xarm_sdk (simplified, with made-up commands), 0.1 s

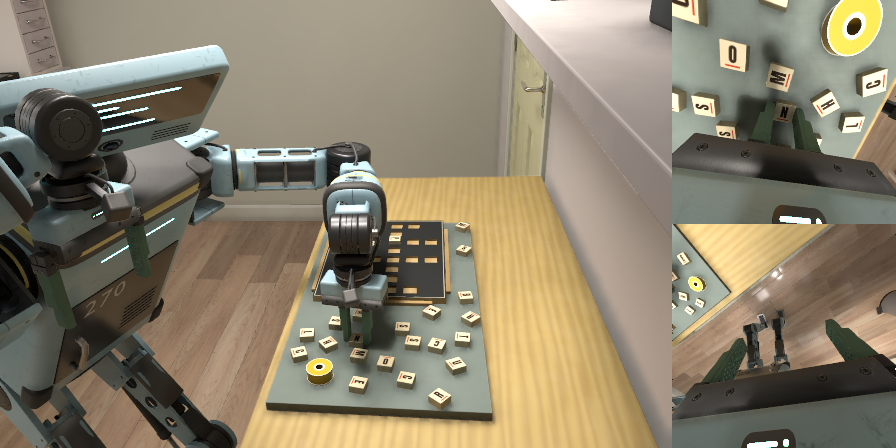R 367 -227 1136, 0 0 -100, 0 -100 0, 110. L 494 165 837, 0 -2 -100, -98 -18 0, 26. Base. Camera 929 -628 1505, -45 78 -44, 88 47 -7
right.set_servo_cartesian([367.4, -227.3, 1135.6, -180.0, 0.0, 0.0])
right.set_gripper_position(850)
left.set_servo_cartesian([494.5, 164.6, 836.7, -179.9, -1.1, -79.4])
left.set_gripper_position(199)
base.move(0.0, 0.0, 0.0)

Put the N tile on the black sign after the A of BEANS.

left.set_servo_cartesian([494.5, 164.6, 840.2, -179.9, -1.1, -79.4])
left.set_gripper_position(0)
base.move(0.0, -0.2, 0.0)
